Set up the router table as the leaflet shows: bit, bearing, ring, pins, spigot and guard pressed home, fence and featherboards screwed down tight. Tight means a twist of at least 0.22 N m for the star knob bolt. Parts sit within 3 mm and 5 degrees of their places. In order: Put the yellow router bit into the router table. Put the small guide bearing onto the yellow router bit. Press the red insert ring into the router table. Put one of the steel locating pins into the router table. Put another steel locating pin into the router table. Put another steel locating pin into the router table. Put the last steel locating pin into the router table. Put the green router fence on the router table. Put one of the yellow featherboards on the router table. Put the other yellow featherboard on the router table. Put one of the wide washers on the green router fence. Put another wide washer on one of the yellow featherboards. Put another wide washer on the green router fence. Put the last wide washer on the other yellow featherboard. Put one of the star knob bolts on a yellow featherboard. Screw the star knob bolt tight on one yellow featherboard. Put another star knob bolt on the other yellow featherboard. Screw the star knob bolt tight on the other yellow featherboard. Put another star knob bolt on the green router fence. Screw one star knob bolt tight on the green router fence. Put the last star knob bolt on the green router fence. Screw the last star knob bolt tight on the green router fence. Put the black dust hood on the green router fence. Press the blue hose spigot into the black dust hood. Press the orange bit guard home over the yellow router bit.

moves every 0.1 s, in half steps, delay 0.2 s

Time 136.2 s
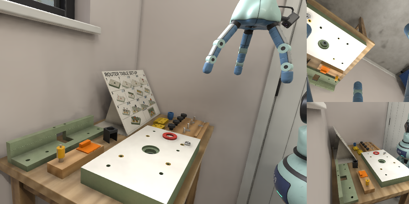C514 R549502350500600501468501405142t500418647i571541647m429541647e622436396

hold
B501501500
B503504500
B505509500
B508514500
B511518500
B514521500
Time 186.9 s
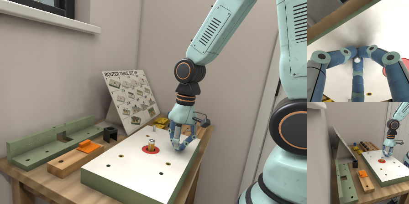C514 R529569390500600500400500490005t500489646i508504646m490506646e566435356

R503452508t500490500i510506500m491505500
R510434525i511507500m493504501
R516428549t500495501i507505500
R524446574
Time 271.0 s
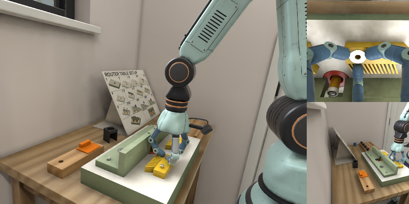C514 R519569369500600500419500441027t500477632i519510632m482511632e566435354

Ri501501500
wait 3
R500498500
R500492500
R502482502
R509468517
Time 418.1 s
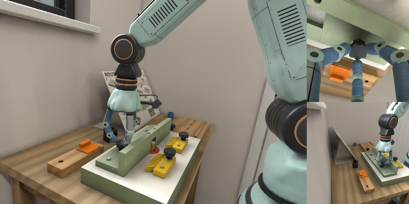C514 R484559373500600500454500411026t500479647i518511647m481510647e549441358

Rt500500499
R500504500500518500500
R500508500500542500500
R500510500500570500500
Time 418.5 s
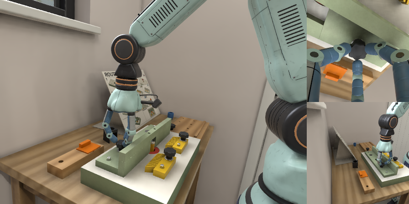C514 R484559373500600500458500409026t500479647i518511647m481510647e549441358

R500508500498598500500
R500508500498614500500
R500508502500618498500
R500508500500618498500t500500501m500499501
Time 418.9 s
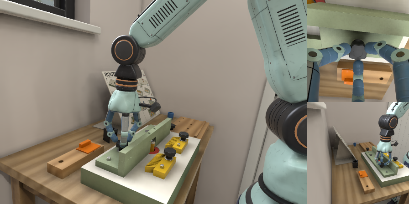C514 R484560373500600500419500441027t500479646i519510646m482511646e549441358

R500508500500620500500
R500506500500620500500
R500508500498618500500i498501500
R500508500498620500500t500501500
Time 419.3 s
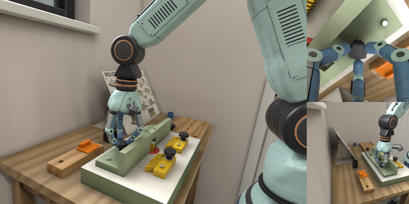C514 R484560374500600500407500536027t500478647i519510647m482511646e549441358

R500508500500620498500m500499500
R500508500500618498500i498501500
R500508500500620500500m500498500
R500504500500604500500i498501500
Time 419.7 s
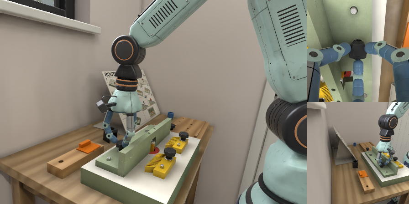C514 R484560373500600500460500591027t500479647i519510646m482511647e549441358

R500496500500578500500
R500494502500518500500i498501500
R500496500500442500500m500499500
R500500500500398500500i501500500
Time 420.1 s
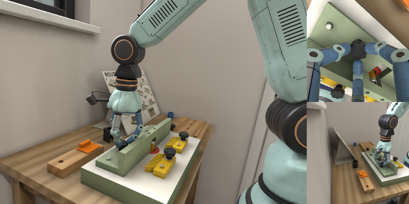C514 R484559373500600500533500594026t500479647i518511647m482511647e549441358

R500500500500384500500m500501500
R500500500500382500500i501499500
R500500500500382500500
R500500500500382500500
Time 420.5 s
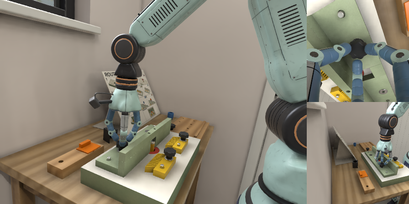C514 R484559374500600500471500596025t500479647i518511646m482510647e549441358

R500500500500382500500
R500500500500384502500
R500500500500382502500
R500500500502382500500
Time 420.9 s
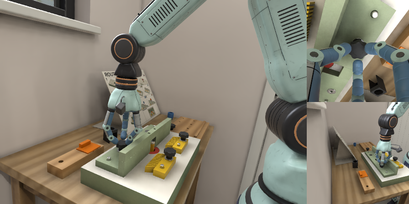C514 R484559374500600500407500537026t500479647i518510646m482510647e549441358

R498500500502382500500
R498502500500382500500
R500504500500384500500
R500508500500430500500
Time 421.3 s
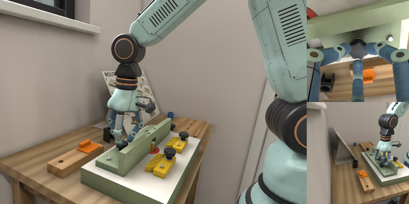C514 R484559374500600500413500451026t500479647i518510646m482510647e549441358

R500512500500502500500
R500514500500558500500
R500512500500590500500
R500512500500606498500
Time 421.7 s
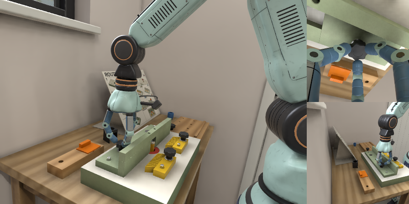C514 R484560374500600500445500416026t500479647i518511646m482510646e549441358

R500512500500610498500t500499500
R500510500500610500500
R500510500500608500500
R500512500498608500500i499501501
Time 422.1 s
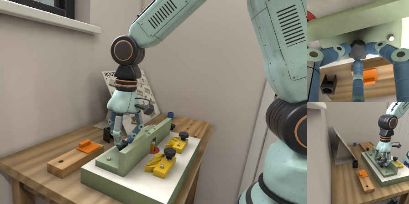C514 R484560374500600500403500475026t500479646i519510646m482511646e548441358

R500510500498610500500
R500510500500612500500t500501500i498501501m499500501
R500512500500610498500
R500510500498608498500t500501501i498502501
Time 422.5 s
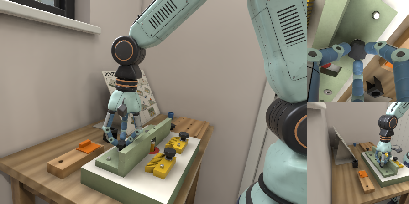C514 R484560374500600500415500552026t500478646i519510646m482510646e549441358

R500510500500610500500
R500512500500610500500
R500512500500610500500t500501500i499502501
R500512500500582498500t500501500
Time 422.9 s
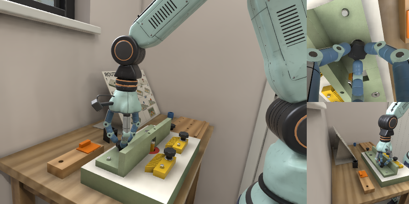C514 R484560374500600500479500598026t500478647i518510647m481510646e549441358

R500512500500538498500
hold
hold
R500504502t500494500i505506501m493502501
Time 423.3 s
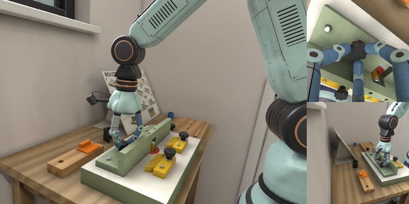C514 R484560373500600500535500594027t500479647i518510647m482512647e549441358

R500496502500498500500t500493500i506507501m492502501
R500496500500470500500t500493499i506506500m492503500
R500498500500438500500t500497499i503501499m498501499
R500500500500424500500t500500499i501498499
